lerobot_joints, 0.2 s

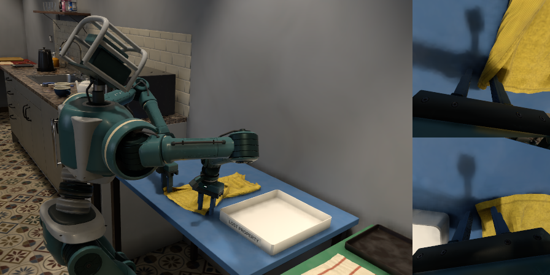R joints 102 44 -125 120 86 -60 50, 368 -170 819, -2 5 -100, -40 92 6, 38. L joints 105 20 -127 119 -93 53 93, 338 65 819, 0 -4 -100, -3 -100 4, 37. Torso joints 357. Base. Camera -407 -1133 1507, 59 75 -31, 79 -60 5
{"right_j1.pos": 101.6, "right_j2.pos": 43.9, "right_j3.pos": -125.1, "right_j4.pos": 119.6, "right_j5.pos": 86.0, "right_j6.pos": -59.8, "right_j7.pos": 50.3, "right_grip.pos": 35, "left_j1.pos": 104.9, "left_j2.pos": 20.4, "left_j3.pos": -126.9, "left_j4.pos": 119.1, "left_j5.pos": -92.6, "left_j6.pos": 53.3, "left_j7.pos": 93.3, "left_grip.pos": 34, "t1.pos": 356.5, "forward.pos": 0.0, "left.pos": 0.0, "turn_left.pos": 0.0}

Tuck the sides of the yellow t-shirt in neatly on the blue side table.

{"right_j1.pos": 101.4, "right_j2.pos": 43.8, "right_j3.pos": -125.2, "right_j4.pos": 119.5, "right_j5.pos": 85.7, "right_j6.pos": -59.6, "right_j7.pos": 50.3, "right_grip.pos": 35, "left_j1.pos": 104.8, "left_j2.pos": 20.4, "left_j3.pos": -127.0, "left_j4.pos": 119.0, "left_j5.pos": -92.8, "left_j6.pos": 53.2, "left_j7.pos": 93.3, "left_grip.pos": 34, "t1.pos": 356.6, "forward.pos": -0.3, "left.pos": 0.0, "turn_left.pos": 0.0}
